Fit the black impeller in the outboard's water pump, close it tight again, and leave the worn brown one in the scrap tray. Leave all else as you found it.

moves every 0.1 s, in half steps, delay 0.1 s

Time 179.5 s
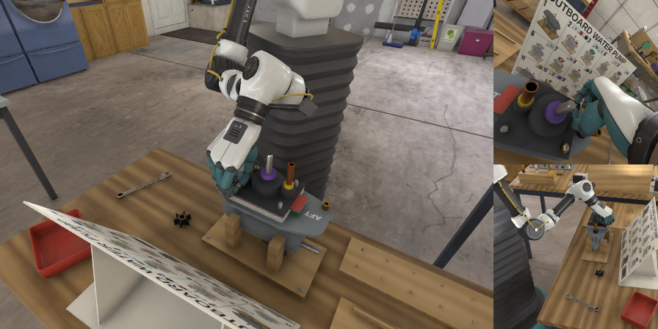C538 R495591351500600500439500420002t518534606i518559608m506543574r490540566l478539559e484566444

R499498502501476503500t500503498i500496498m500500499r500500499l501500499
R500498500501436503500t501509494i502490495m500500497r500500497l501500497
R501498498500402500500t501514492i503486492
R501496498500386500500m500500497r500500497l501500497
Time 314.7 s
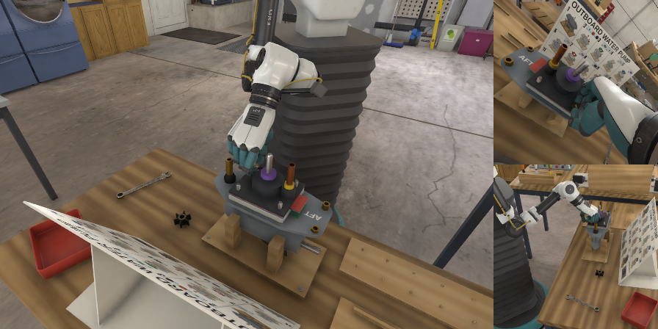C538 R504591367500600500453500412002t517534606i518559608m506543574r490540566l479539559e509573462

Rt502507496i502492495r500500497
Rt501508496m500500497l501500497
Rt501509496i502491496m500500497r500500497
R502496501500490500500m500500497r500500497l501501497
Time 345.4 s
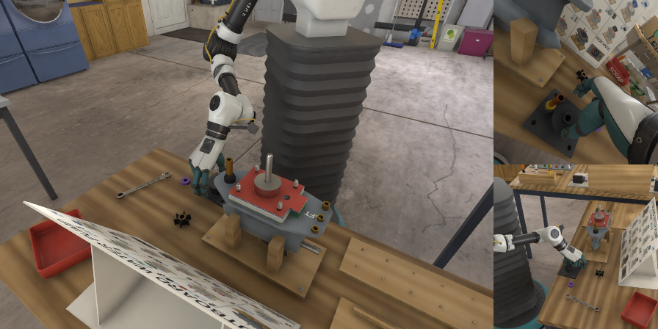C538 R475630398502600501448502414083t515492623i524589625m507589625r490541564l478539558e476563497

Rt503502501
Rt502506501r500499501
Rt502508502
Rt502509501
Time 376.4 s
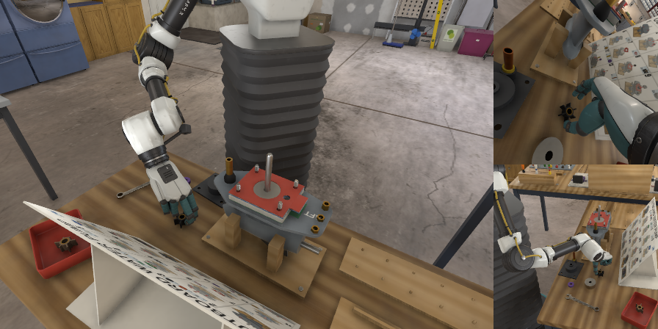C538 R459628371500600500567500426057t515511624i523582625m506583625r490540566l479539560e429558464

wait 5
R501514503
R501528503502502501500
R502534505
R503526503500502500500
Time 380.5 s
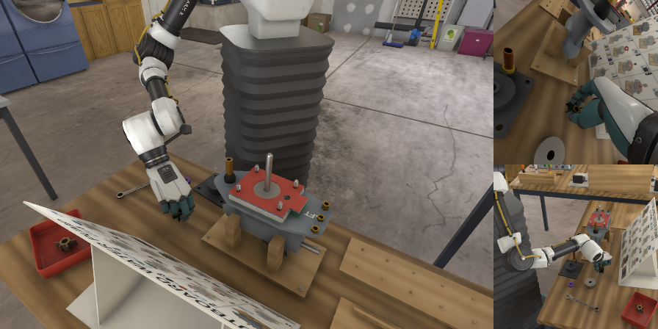C538 R459628371500600500566500425013t515531624i523558625m506560626r490541562l478540556e430558464

R503494499i500499500
R506474487501506503500t500504500m500498499
R514452473503514503500t500504499r500500499l501501499
R526424450503526503500r500500498
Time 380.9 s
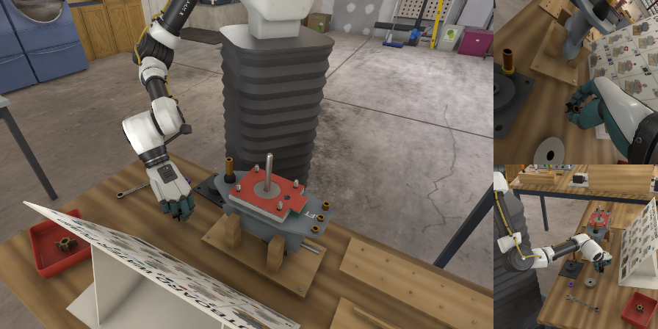C538 R459626370500600501564501423013t515531624i523557625m506560626r490541563l478539557e430558463

R532408433501536503500t500502499
R535394423499544502500t500501500
R535390423499548502500r500500501
R533382429497554501500m500499499
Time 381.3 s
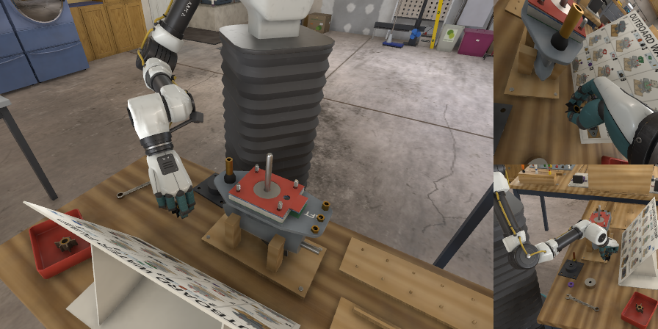C538 R465609358499600502544502410013t515531624i523557625m506560625r490541562l479540556e437561454

R532378439497560501500l500499501
R525372452497568501500t500501500m500499500r500500501
R521370465497572501500
R514368477498576499500i500501500l500500501
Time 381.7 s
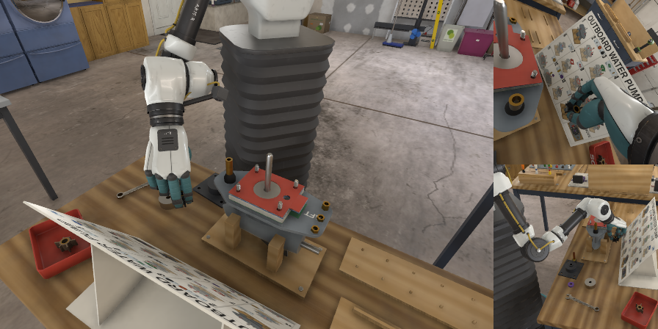C538 R470586346499600501505501400014t515530625i523557625m506561626r490541563l479539557e453565441

R508376488498574499500r500500501
R503398497500562500500
R503428503500544500500
R502460505500524500500
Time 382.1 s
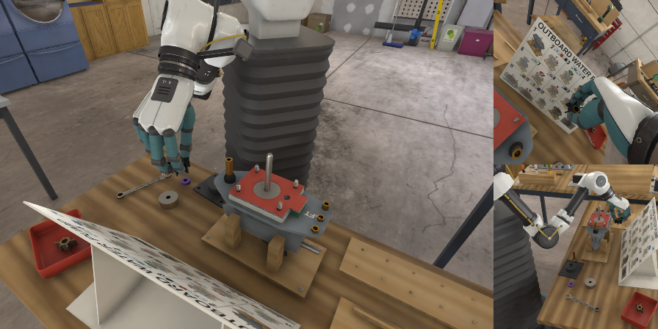C538 R471564344500600500462500408014t516530625i524558625m506561626r490541564l479539558e469563429

hold
hold
R501498503502500501500
hold
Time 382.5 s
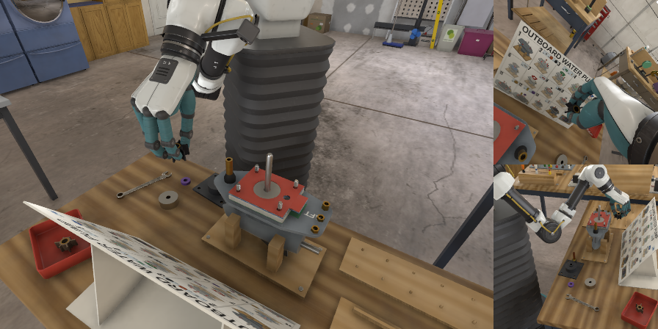C538 R471561344500600500455500411015t516530625i524558625m506561626r490541564l479539558e471563428

hold
hold
hold
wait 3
B501504499
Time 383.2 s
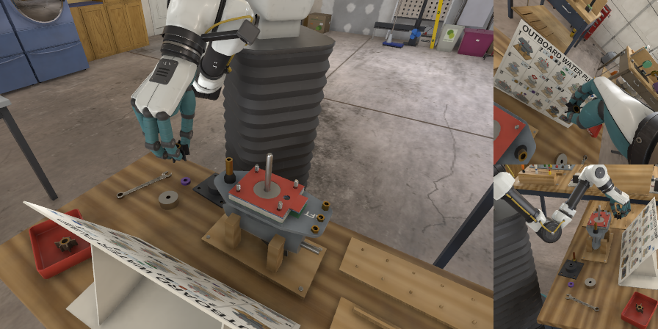C538 R471561344500600500455500411015t516530625i524558625m506561626r490541564l479539558e471563427

B502515495
R505496504 B504530489
B507545484
B509554482
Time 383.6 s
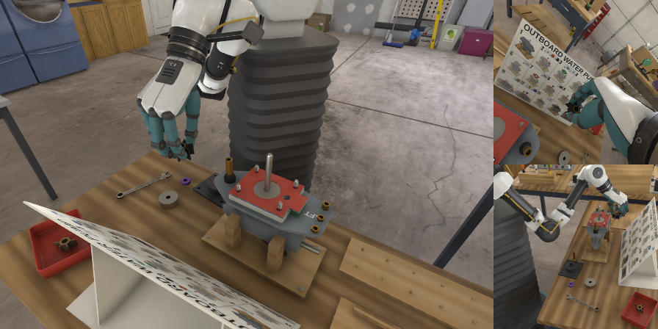C538 R477562348501600500453501412015t516530625i524558625m506561626r490541564l479539558e481563431

B509559480
B509557480
B508549483
B505536488
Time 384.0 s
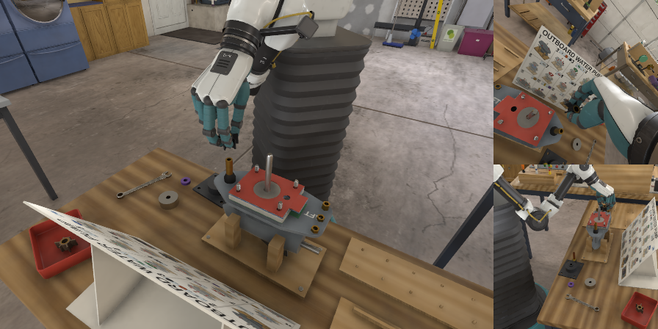C538 R495561354500600500448500415015t516530625i524558625m506561626r490541564l479539558e500563436

B502520493
hold
hold
hold
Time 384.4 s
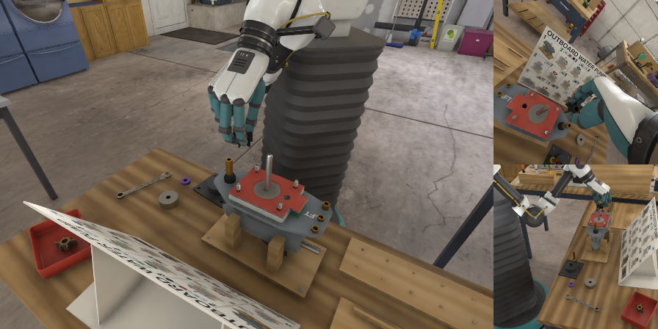C538 R496562355500600500447500415015t516530625i524558625m506561626r490541564l479539558e503563438

hold
hold
hold
hold
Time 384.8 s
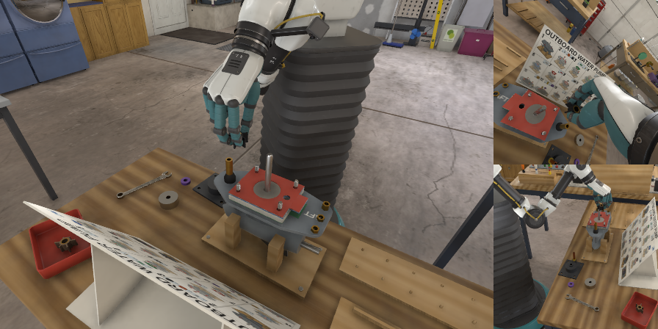C538 R497561355500600500447500415015t516530625i524558625m506561626r490541564l479539558e504563438

hold
hold
hold
hold
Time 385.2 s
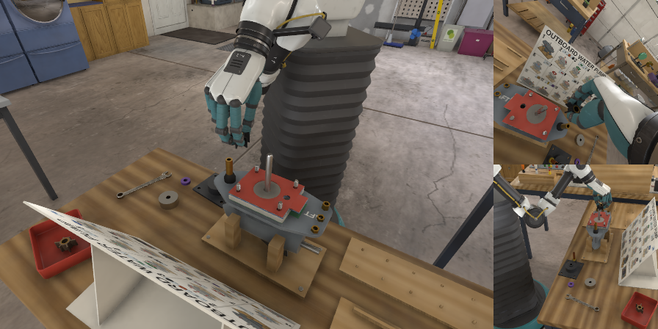C538 R496562355500600500447500415015t516530625i524558625m506561626r490541564l479539558e504563438

hold
hold
hold
hold
hold
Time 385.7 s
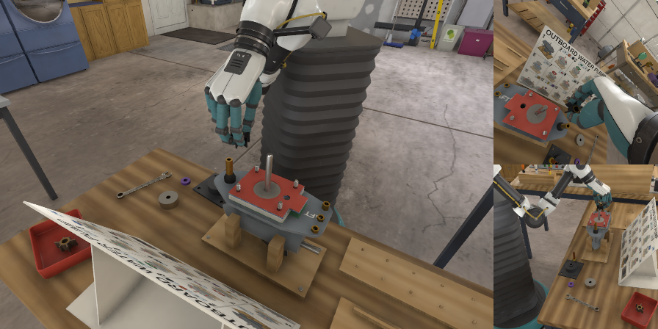C538 R496561355500600500447500415015t516530625i524558625m506561626r490541564l479539558e504563438

R525496496500496500500
R548496491500492500500
R570494486500488500500
R572496487499488502500
R556504490499490502500
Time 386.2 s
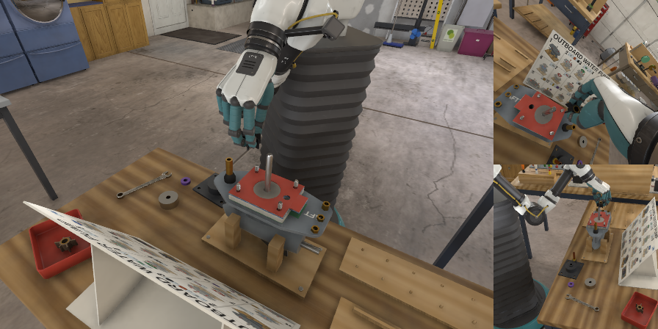C538 R505561353500600501451501413015t516530625i524558625m506561626r490541564l479539558e516563436

R534512495
R513510500498498499500
hold
hold
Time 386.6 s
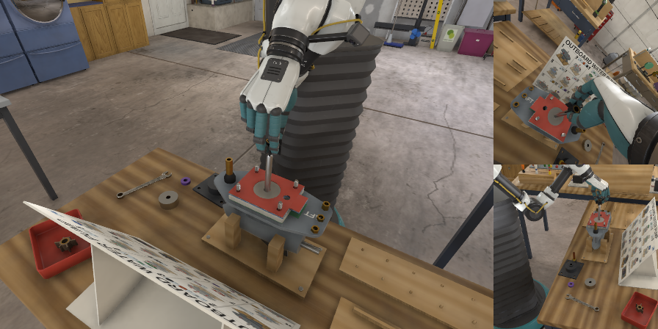C538 R511563351500600500454500411015t516530625i524558625m506561626r490541564l479539558e520563437

hold
hold
hold
hold
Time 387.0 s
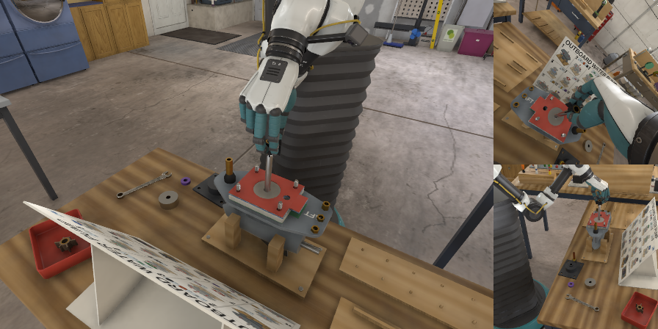C538 R511563351500600500454500411015t516530625i524558625m506561626r490541564l479539558e520563437

hold
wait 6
R503500503
R503504503
R503510503
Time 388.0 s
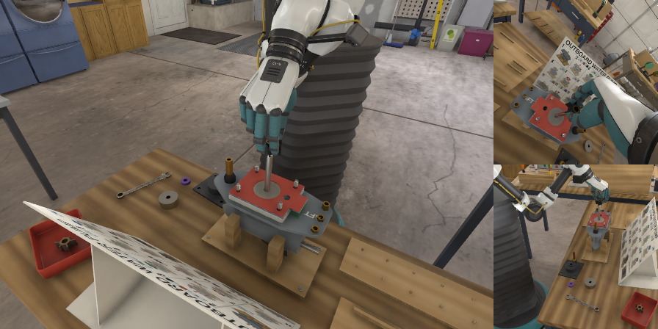C538 R511564351500600500454500411015t516530625i524558625m506561626r490541564l479539558e520563437

R501512503
R501512503
R501510503
R501506503
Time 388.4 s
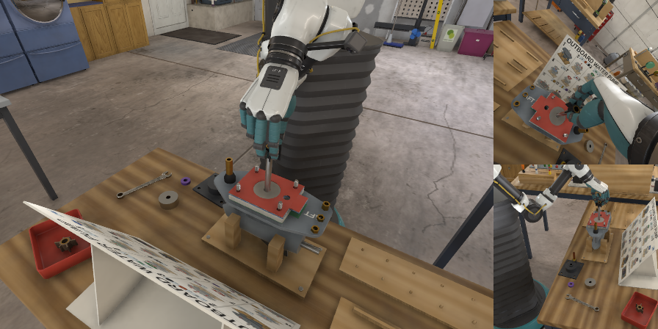C538 R511566351500600499454499411015t516530625i524558625m506561626r490541564l479539558e520564438

hold
hold
hold
R503518503
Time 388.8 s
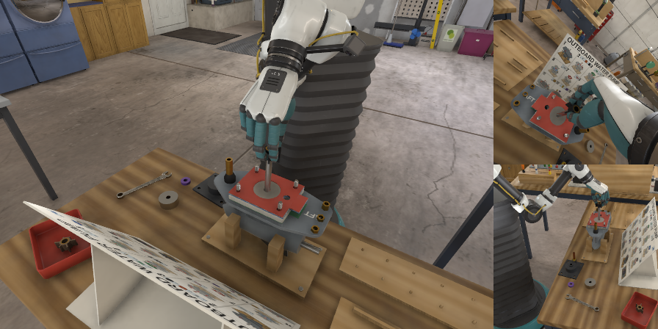C538 R511567352500600500454500411015t516530625i524558625m506561626r490541564l479539558e520565439

R503540503
R503564503
R501570503
R501566503
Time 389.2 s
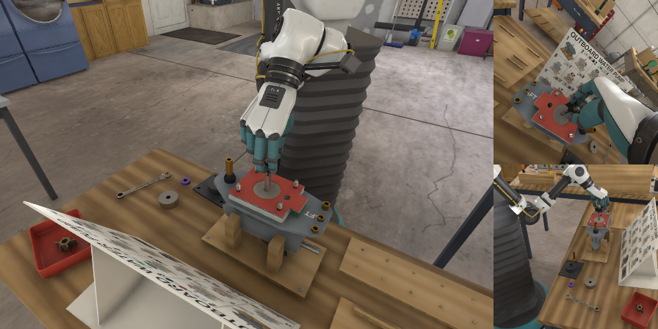C538 R511578352500600500454500411016t516529625i524558625m506562626r490541564l479539558e519567444

R501554503500500500500
R501538503
R501526503
hold
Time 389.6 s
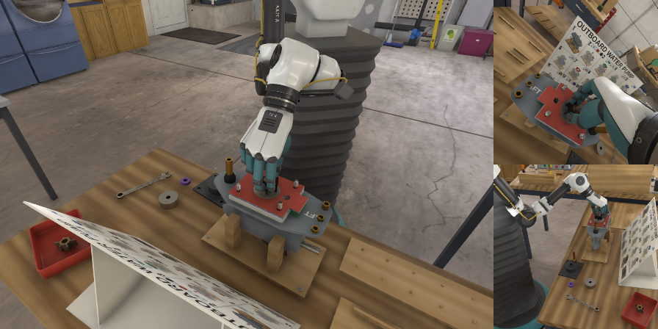C538 R511587352500600500455500411016t516529625i524558625m506562626r490541564l479539558e519569447

hold
R502498501
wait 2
Rt500501500m500499500
Rt500501500m500500501
Rt500498500i500502500m500502500
Rt500496500i500505500m500504500
Rt500494499i500509500m500508499
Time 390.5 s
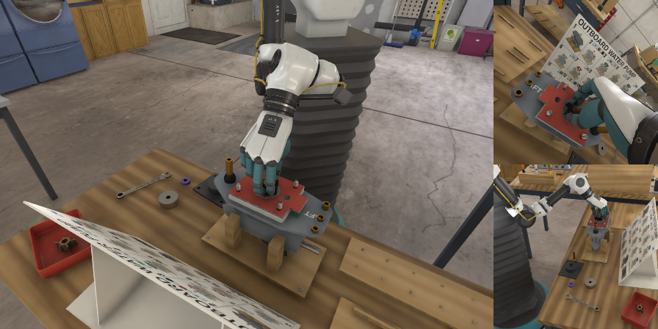C538 R511587352500600500454500411019t516527625i523559625m506563627r490541564l479539558e519569448

R503496503t500497499m500505499r500500501l500500501
Rt500500499
Ri500502500r500500502
Rt499502500m500499500
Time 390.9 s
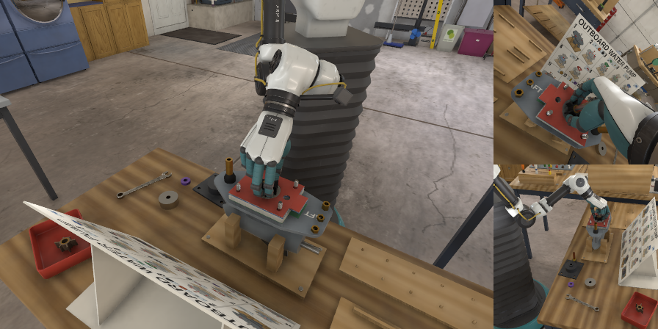C538 R511587352500600500454500411029t516524624i524568625m506569626r490540566l478539559e519569448

hold
hold
R502470501t500487500i500513500m500513499
R502440501t500481500i500519500m500519499
R500408500m500516500
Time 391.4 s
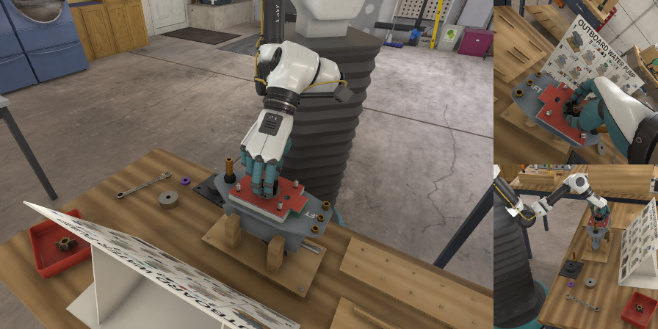C538 R511583352500600500454500411050t515515624i524580625m506580625r490540566l479539559e519569446

R501402503t500492500i500507500m500507500
R501412503
R499436504
R487474508501502503500
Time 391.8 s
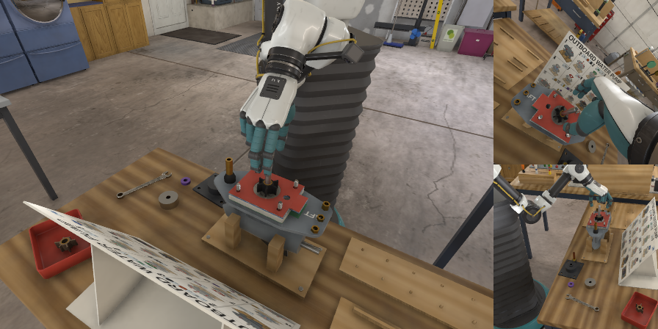C538 R511567352500600500454500411065t515507624i524587625m506587625r490540566l479539559e520565439

R469508515501504504500
R445538525500508506500
R422556535499508510500
R407568544500508513500
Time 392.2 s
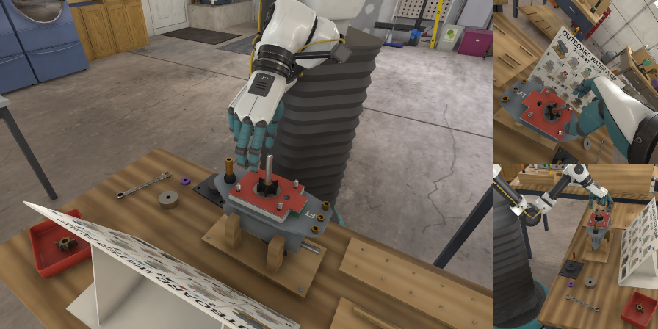C538 R502573355496600500451498413065t515507624i524587625m506587625r490540566l479539559e511567444

R401574548501508515500
R400574550501506515500
R403576549503504516500
R403580549502500511500
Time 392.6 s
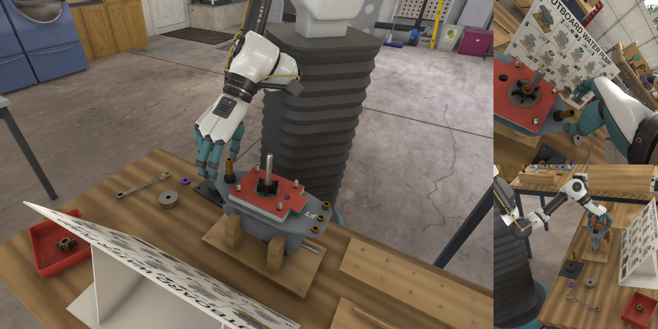C538 R482587364486599501448494415065t515507624i524587625m506587625r490540566l479539559e492569460

R405582548503500510500
R407586548502498505500
R410588552502498501500
R413588557501498496500
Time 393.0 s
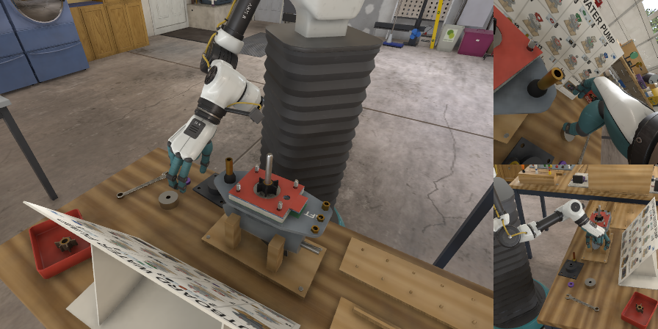C538 R466602372483598503449494414065t515507624i524587625m506587625r490540566l479539559e478565470

R414586559501500492500
R420584561499502485500
R425578559496502480500
R443564548495502479500
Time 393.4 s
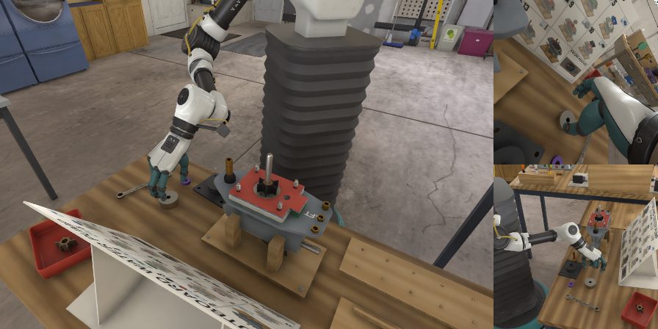C538 R448621385491600503448498414065t515507624i524587625m506587625r490540566l479539559e460552483

R463548534493504483500
R486526516496504488500
R496510505498502495500
hold
